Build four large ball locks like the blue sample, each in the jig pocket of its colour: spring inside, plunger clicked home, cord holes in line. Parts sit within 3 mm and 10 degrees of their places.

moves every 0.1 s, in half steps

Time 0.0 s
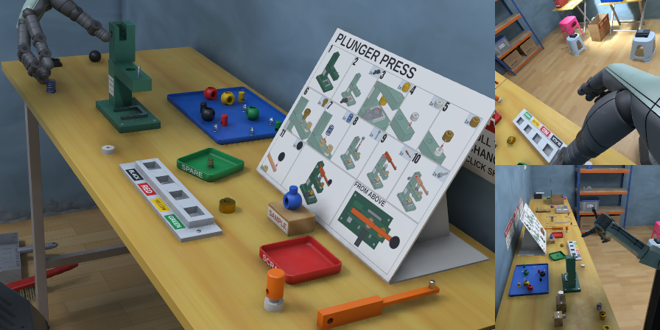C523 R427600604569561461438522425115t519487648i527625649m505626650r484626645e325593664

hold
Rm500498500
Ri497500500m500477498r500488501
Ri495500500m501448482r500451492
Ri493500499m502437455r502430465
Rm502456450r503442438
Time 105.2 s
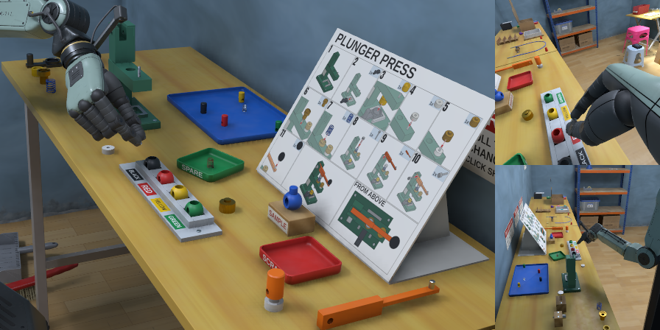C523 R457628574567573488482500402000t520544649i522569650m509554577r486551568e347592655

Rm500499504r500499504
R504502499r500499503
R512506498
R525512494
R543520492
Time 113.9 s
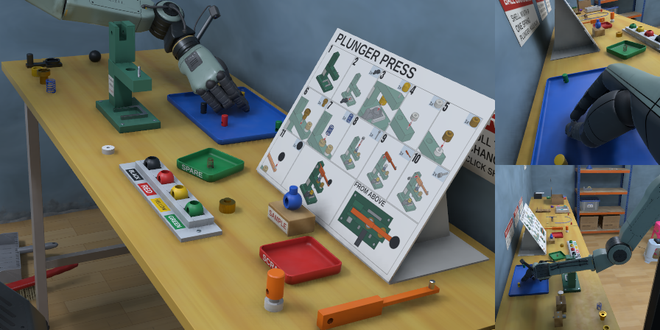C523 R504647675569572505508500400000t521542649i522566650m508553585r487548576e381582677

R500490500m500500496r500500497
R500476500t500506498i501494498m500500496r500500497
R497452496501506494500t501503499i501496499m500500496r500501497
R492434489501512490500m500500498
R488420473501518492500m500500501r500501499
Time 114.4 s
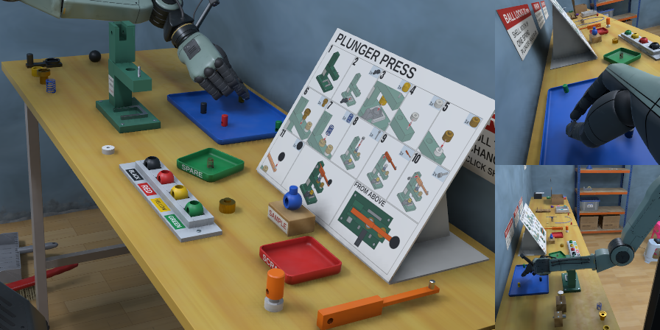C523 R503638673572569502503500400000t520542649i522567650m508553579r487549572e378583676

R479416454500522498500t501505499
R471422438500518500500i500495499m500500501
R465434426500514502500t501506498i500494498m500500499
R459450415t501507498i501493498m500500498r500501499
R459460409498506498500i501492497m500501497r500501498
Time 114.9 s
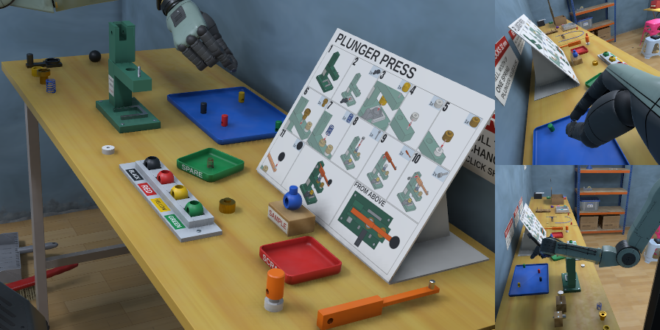C523 R494618656572569493490501401000t520542648i522567650m508553580r487550571e370587670

R458474403m500501497r500501497
R459486401
R459496399500502498500t501508498i501493498m500500498r500501498
R461502399499504496500
R463508398t502507498i501494498
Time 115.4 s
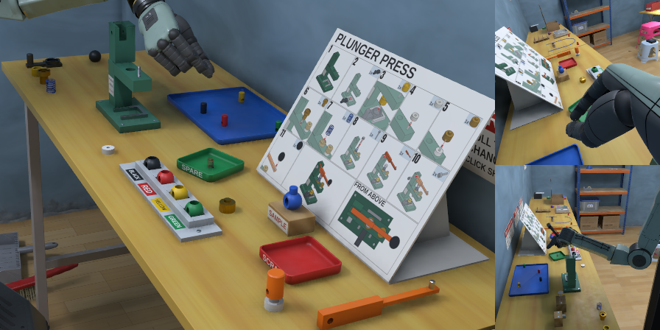C523 R483615628573568491487500401000t520543648i522567650m508554576r486552567e358591662

R463512400i501493498
R465514400
R469516399498504502500t501507498
R471518397499504506500
R475520397501504508500
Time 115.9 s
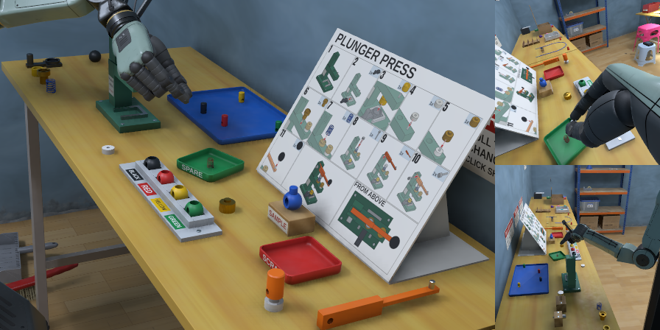C523 R474619600571569490486500401000t521543648i522567651m508554576r486552567e352592658

R479522398502504512500
R481522398502504516500
R487522397503504520500
R491522398503504522500
R495520408503502524500
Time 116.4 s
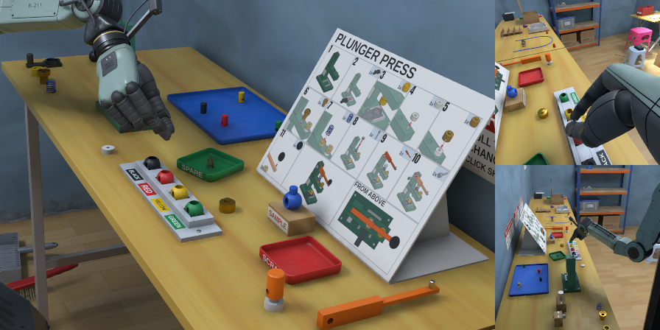C523 R470625572560579490483501401000t521543648i522567651m508554576r486552567e361589649

R497518424503502524500
R500510447501502518500
R502506469500502512500
R500502488501502506500
Rt501505499i501495498m500500501r500500501
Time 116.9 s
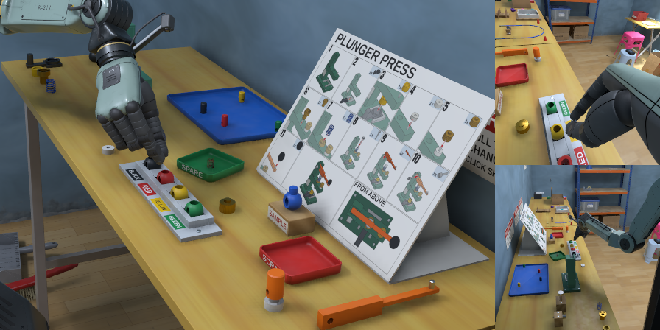C523 R469629559548587492482500402000t521543648i522567651m508554576r486552567e371585640

Rt501503499i501496498m500499503r500499502
R500500500m500499504r500498504
Ri500496499m500499504
R508504499r500499503
R516510496
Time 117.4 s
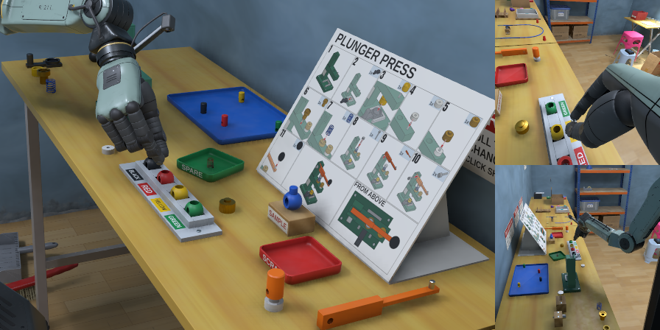C523 R470629559548587491482500402000t521542648i522567650m508553581r487550572e371585640

R529518494
R539524492
R533530493
R520532495
R508526497
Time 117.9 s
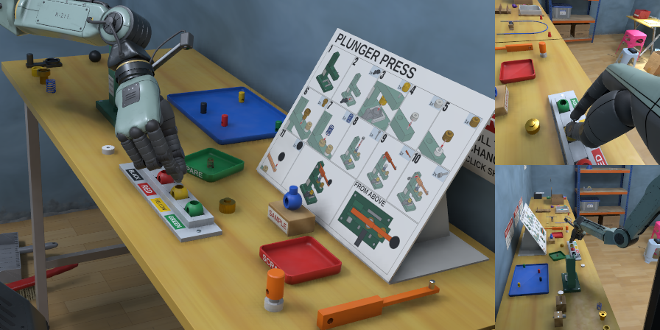C523 R477636557548588492482500402000t521542648i522567650m508553581r487550573e378581637

R502518500
R502510500
R504504499498500498500
R500504500496500486500
R492506501494500473500
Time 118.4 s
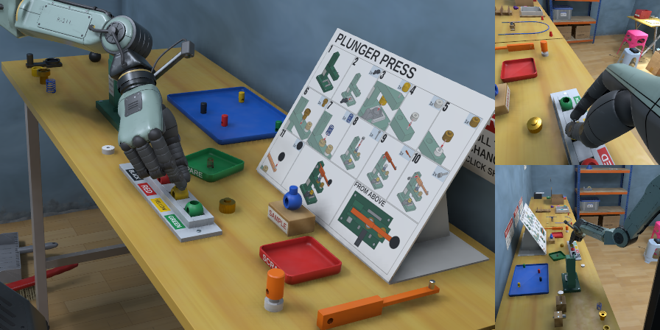C523 R479639557551585490482500402000t521542648i522567650m508553581r487550573e378581637

R486508502495500466500
R488506504495500468500
R492504503495500480500
R498502500497500492500
hold
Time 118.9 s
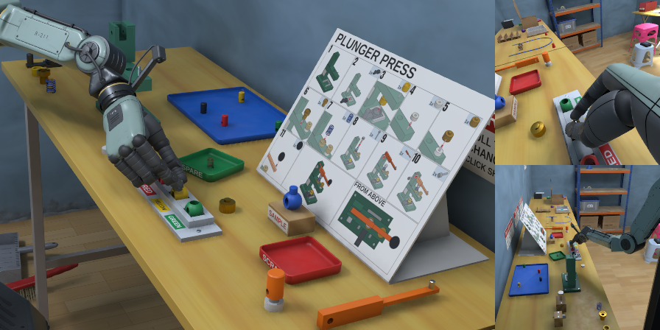C523 R477640557568572487482500402000t521542648i522567650m508553581r487550573e369585641

hold
Rt500503499i501497499m500500501
Rt500501500i500499500
Rt500499500i500501500m500500499
Rm500500499
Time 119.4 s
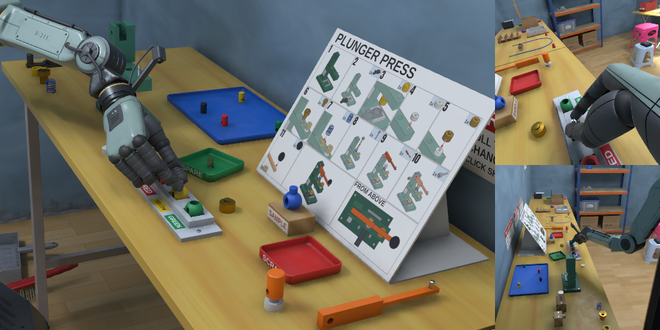C523 R477640557568572487482500402000t521541649i522568651m508553581r487550573e369585641

Rt500499500i500501500
Rt500499500
Rt500497500i499503500
Rt500494500i499508500m500500502r500500502
Rr500499504
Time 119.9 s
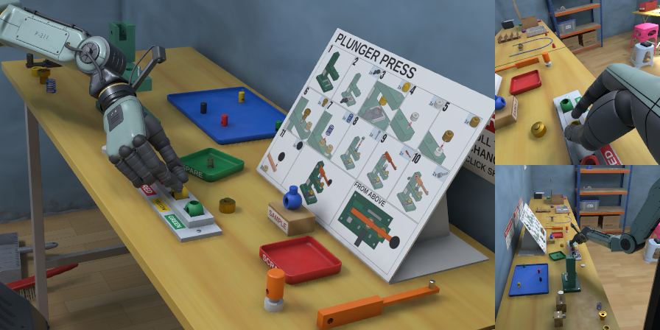C523 R477640557568572487482500402008t520536649i521573650m508553582r487549574e369585641

Rt499498500m500500503r500499505
Rm500500503r500499504
Rr500500503
R500498500m500500503
R500488500
R498476502500500498500m500500503
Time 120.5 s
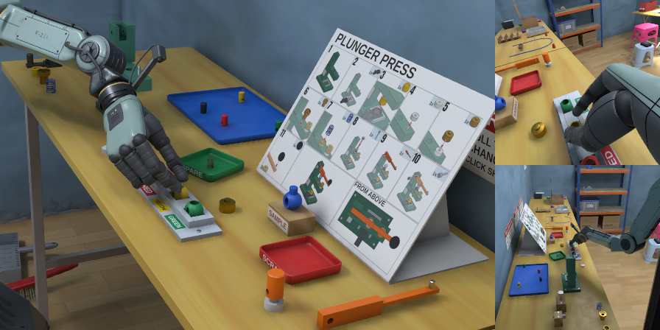C523 R477639557568572487482500402010t520535649i521577651m508553587r487549579e369585641

R497454510499502494500
R497434521499504490500m500500502
R499418535498504488500
R501412546498504488500
R505416564499504492500
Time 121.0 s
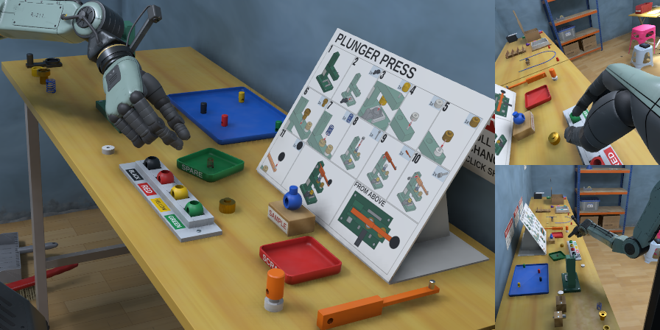C523 R477620564574566484479500402010t520535649i521577651m508552589r487549579e364588646

R513428577499504494500
R523446588500506498500
R530464597500508500500
R537476602500508500500
R541488605500510502500
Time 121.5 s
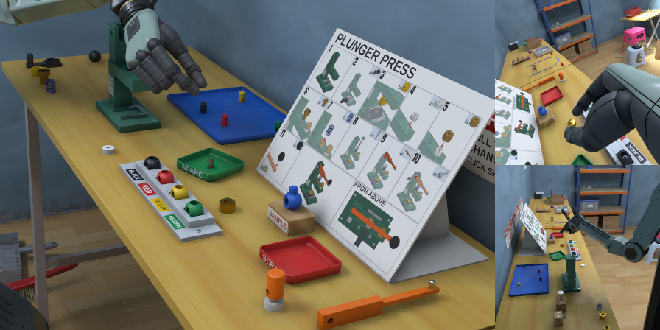C523 R483607588574564479472500404010t520535649i521577651m508552589r487549579e365589654

R543496605500512502500
R543502605500512502500
R541508605500510502500
R536512606502510502500
R530516607502512502500
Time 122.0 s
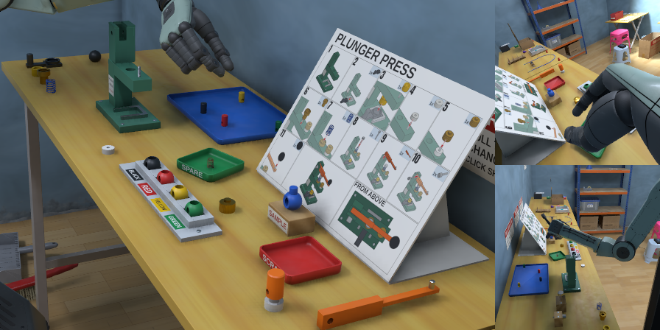C523 R493608616570565471462500408010t520535649i521577651m508552589r487549579e377585662

R523520606502510502500
R515526605503508504500
R505530602503508506500
R490534600503506506500
R476540596503504506500
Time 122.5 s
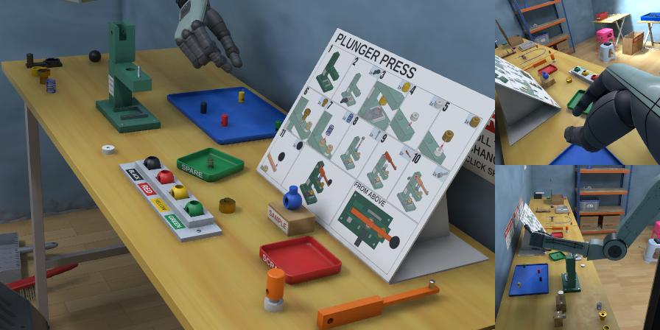C523 R495615645565567465453500412010t520535649i521577651m508552589r487549579e386580674

R462544588505504505500
R453546582505502505500
R444548577505500507500
R439548569505498509500
R440544557505498509500
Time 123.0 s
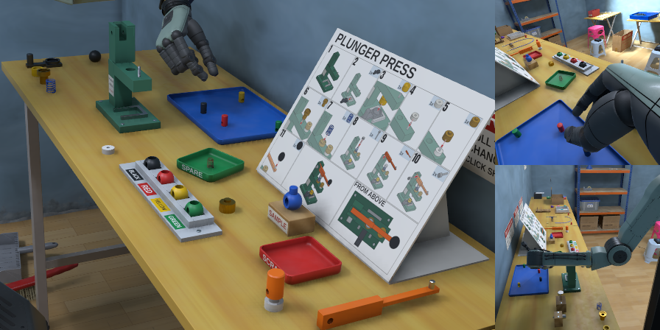C523 R481628667561572466452500412010t520535649i521577651m508552589r487549579e380581681

R447536542505500507500
R464524527505502507500
R480514515505502507500
R493506505
R498502500
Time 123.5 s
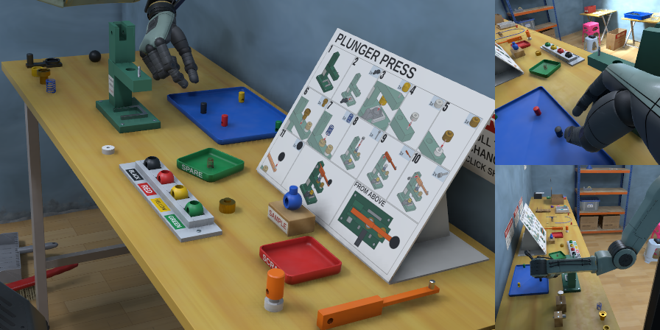C523 R473634674556576468451500413010t520535649i521577651m508552589r487549579e376583682

hold
hold
R506504497
R513512492
R522522487
R530530482
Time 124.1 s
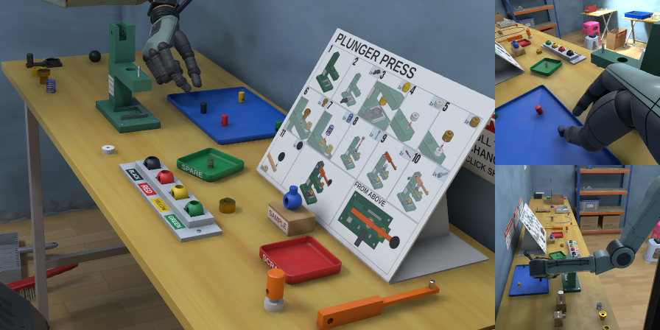C523 R475637673556577469451500413010t520535649i521577651m508552589r487549579e379582682

R532534481
R528534484
R515528492
R506520497500500500500
R500510500
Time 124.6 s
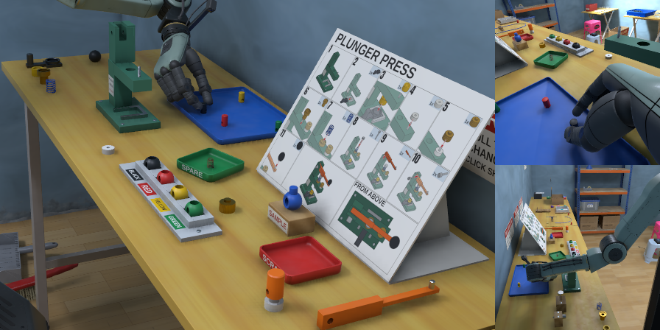C523 R481645669556576468451500413010t520535649i521577651m508552589r487549579e386578683

hold
hold
hold
Rt500503500i501495500
Rt500505500i501493500
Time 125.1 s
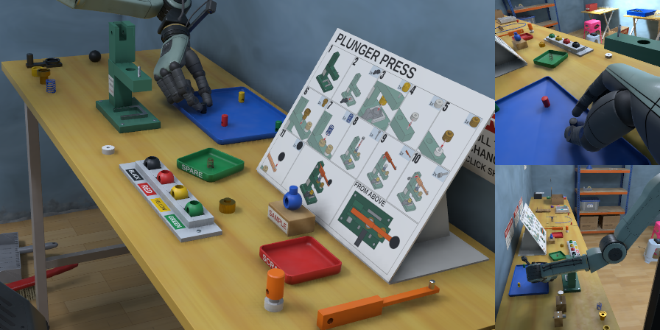C523 R481645669556577468451500413007t520537649i521574651m508552589r487549579e386578684

Ri501493499
Rt500504500i500495499
Rt500499500i500499500
Rt500503499i500496499m500500499
Rt500507498i501492498m500500496r500500497
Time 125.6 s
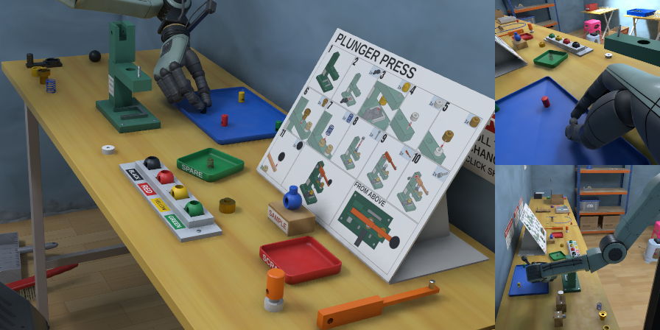C523 R481645669556577468451500413002t520540649i522569650m508553589r487549579e386578683

Rt501510497i502490497
Rt501510497m500500496r500500496
Rt501510497i501490497m500500496r500500497
R500494500i501490497m500500496r500500497
R500482500m500500496r500500497
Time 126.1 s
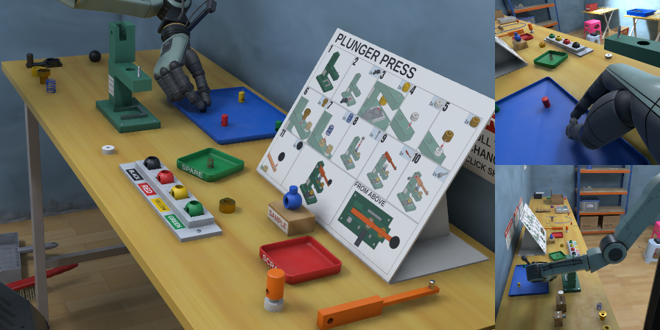C523 R481644669556577468451500413001t519541648i522568650m508553582r487549574e386578683

R502462498500498498500m500500496r500501497
R501440496497496496500
R506422487495492493500m500500497r500501497
R517408475494486489500
R528412456494484487500m500501498r500501497
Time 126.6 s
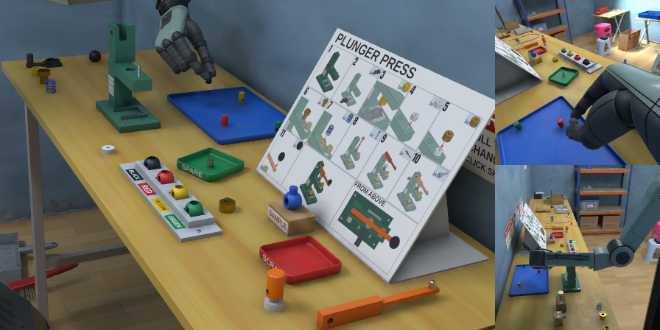C523 R484625665563572472458501409001t519541648i522568650m508553577r487550569e379582680

R537426436494482487500
R532444417494480489500
R516462401497478494500
R492478392498476500500
R470490391499476504500
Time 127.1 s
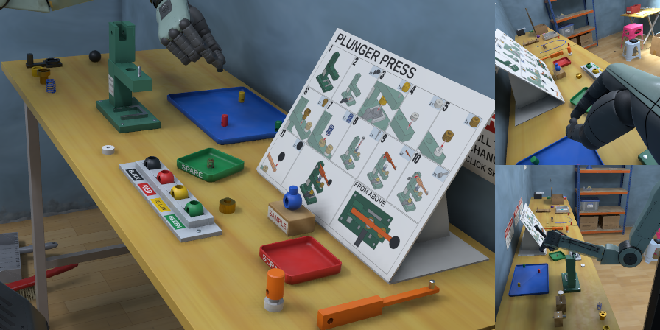C523 R488613641570569484478500403001t519541648i522568650m508554576r487551568e369588668

R455502395501476508500
R447512401501478510500
R444520405500480512500
R440526410500480514500
R441530412500480514500
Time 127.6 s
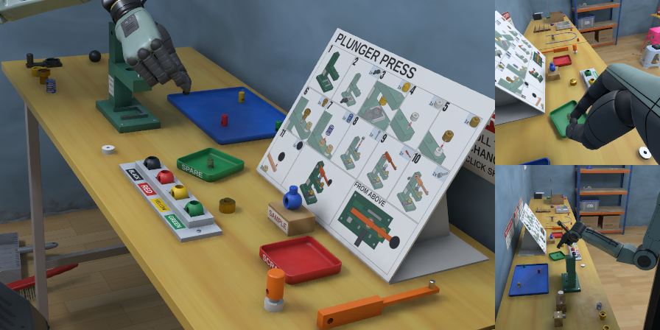C523 R473618615563577500499501400001t519541648i522568650m508554576r487551568e352592660

R441532412498482514500
R441530412498482516500
R445530411498482516500
R451524414496482515500
R458518421496484515500
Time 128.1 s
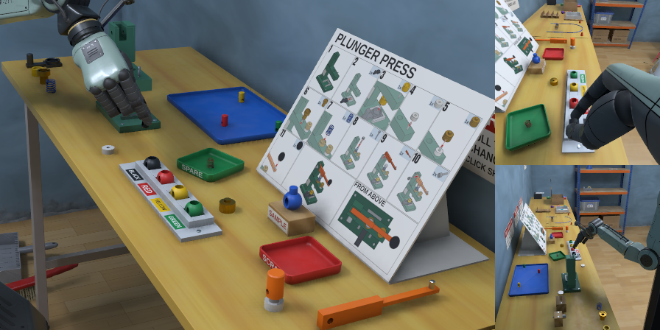C523 R458626591551586509517500401001t519541648i522568650m508554576r487551568e345593657

R471510438498488512500
R484502458497492508500
R493498477497496505500
hold
hold
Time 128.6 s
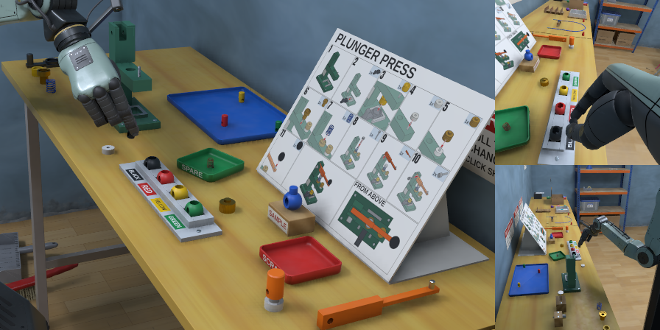C523 R454627583546588510522500403001t519541648i522568650m508554576r487551568e347592654

hold
R506504501
R516510502
R529518504
R537526507
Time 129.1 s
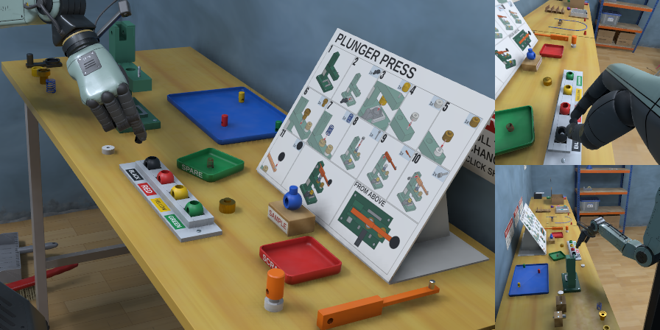C523 R459630584546588510522500403001t519541648i522568650m508554576r487551568e350592653

R533532505
R523532505
R512524502
R502518502
R502510500
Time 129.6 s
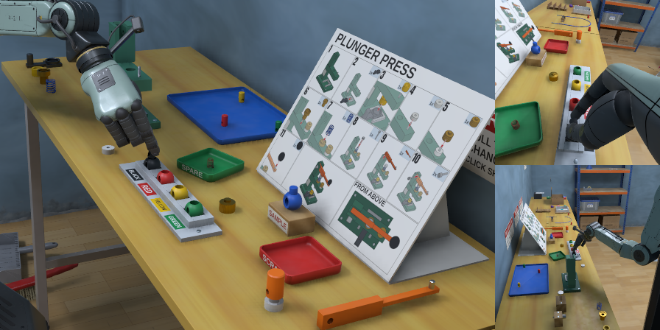C523 R463637585546588510522500403001t519541648i522568650m508554576r487551568e353591652

R502506502502500498500
R500504500503500490500
R492506499505500479500
R490506499506500473500
R490508497504500473500
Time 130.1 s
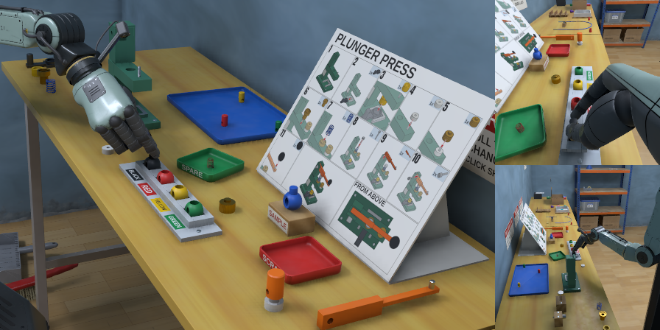C523 R463638585559580514522500403001t519541648i522568650m508554576r487551568e349592654

R494512499504500483500
R498512500
R500512500
R500510500
hold
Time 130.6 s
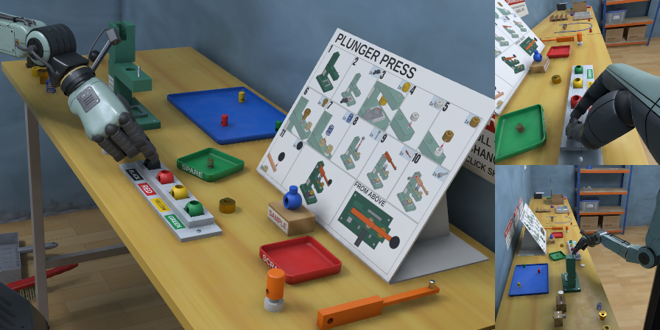C523 R462640585563576515522500403001t520540648i522568650m508554576r487551568e346592655

hold
hold
Rt501508498i502491497m500500499r500501500
Rt500504499i500496499
Rt499500500i500501500m500500501r500499500
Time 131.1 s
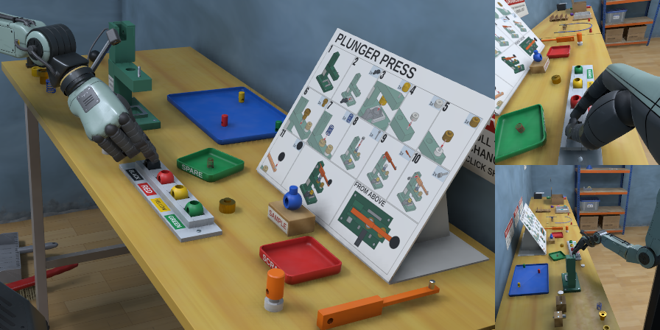C523 R462640585563576515522500403002t520540648i522568650m508554576r487551568e346592655

Rt500499500m500500501r500499500
Ri500501500
R500502500t500499500i500501500
Rt500498500i500502500
Rt500495500i499506500m500499502r500500502
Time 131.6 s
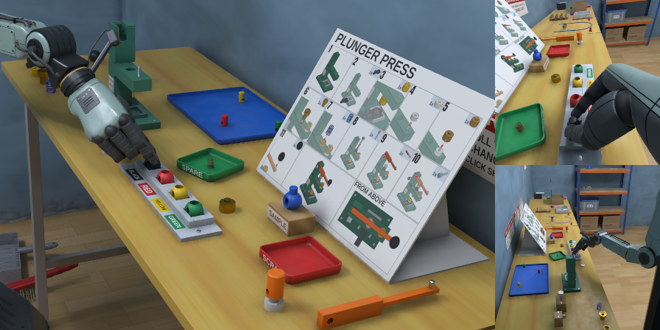C523 R462641585563576515522500403006t520537648i522571650m508554577r487550568e346592655

Rt499494500i498508500m500498505r500499506
Rt499496500i499505500m500499504r500499506
Rt499500500m499500508r500499507
Rt500502500r500499506
Rt500503500m500500506r500499505
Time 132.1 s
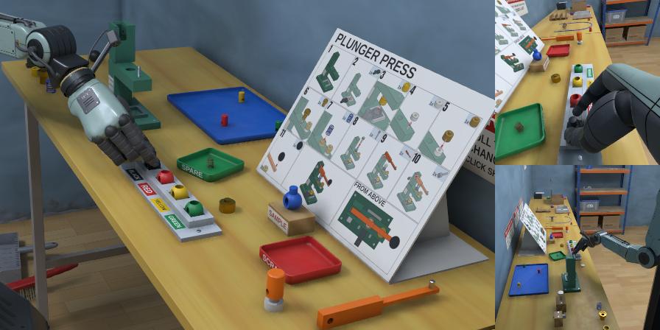C523 R462641585563576515522500403012t519534649i521577650m508552587r487549578e346592655

R500494500
R500486500m500500502
R499476504
R497468510
R495476521m500500501
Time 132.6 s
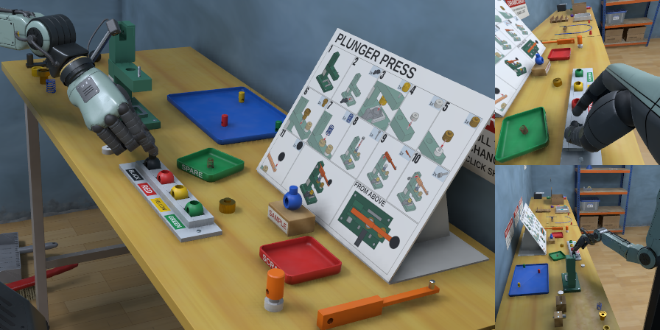C523 R462636586563577514522500403010t519536649i521577650m508552589r487548579e346593656

R494490527
R493508523
R498518512
R501522504500500500500
R498528500
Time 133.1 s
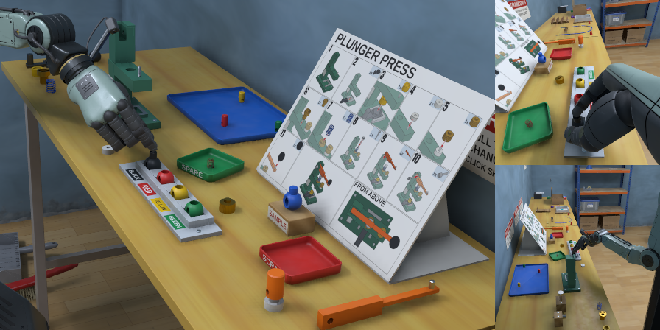C523 R461636590564576513522499402009t519536649i522575650m508552590r487548579e343593658

R498534502
R499540504
R499542506i498504501
Ri497505501
Ri496507501
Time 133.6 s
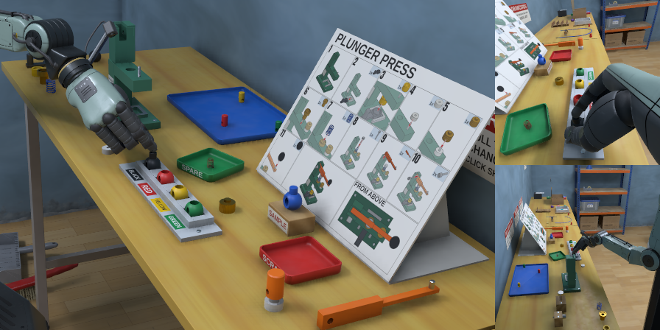C523 R461637589565575512522497402008t519536649i522572649m508552590r487548579e343593658

Ri496508502
Ri496508502
R499530508i496509502
R499520508i496510502
R499498506i496509502
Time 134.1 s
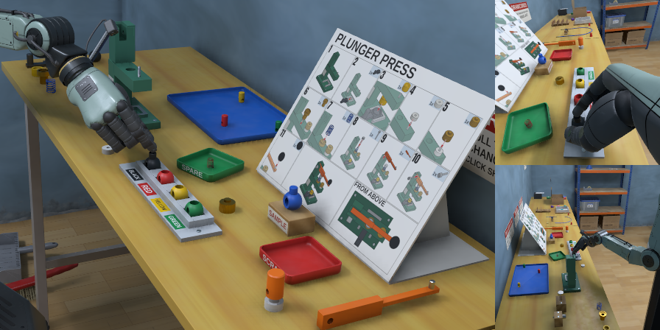C523 R461637590564576513522498402010t519536649i521577650m508552590r487548579e343593658

R501470506505502505500i496508502
R510438513502508502500
R520416523502514500500i500497499
R532418542502518498500i501494499
R544426556501520494500i501494499
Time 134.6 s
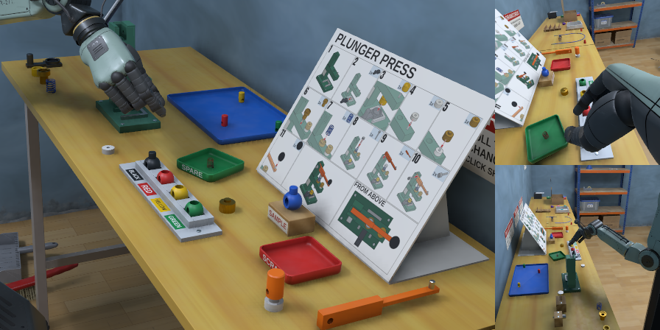C523 R466619597565575507510500401011t519536649i520579651m508552590r487548579e344593658

R552442569501522494500
R554458579501524494500
R551472586501528494500
R547486588499530496500
R544500593500532498500
